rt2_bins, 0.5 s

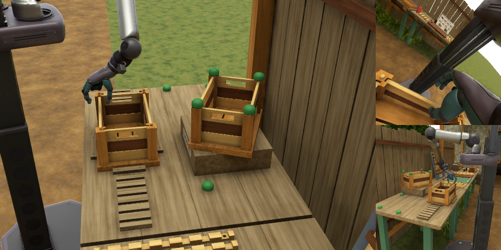R 221 -166 213, -8 4 -100, -94 34 9, 52, tips 15 13 124, 23 80 125, 7 80 126, -10 40 66, -22 39 59. Base. Camera -94 -1646 977, 36 78 -51, 91 -42 1

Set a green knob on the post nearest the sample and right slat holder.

0 129 127 128 128 128 128 119 128 128 128 128 128 128 128 128 128 128 128 128 128 128 128 182 80 128
